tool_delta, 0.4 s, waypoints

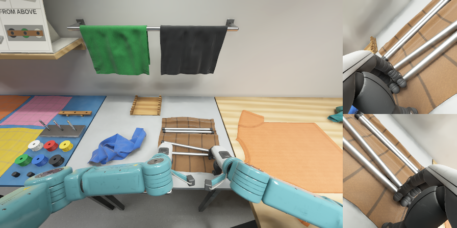R 165 512 233, 0 99 10, 1 -10 99, 41, tips 15 17 124, 21 72 126, 4 73 125. L -17 511 247, 0 99 11, -1 11 -99, 38, tips 15 -19 124, 21 -71 125, 4 -71 125. Base. Head 0 45. Camera 1290, 0 71 71, 100 0 0

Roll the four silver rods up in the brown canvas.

R500504501501500500514t500491500i500506499m500505500 L500497503499500500512t500508500i500495500m500496500 E500500
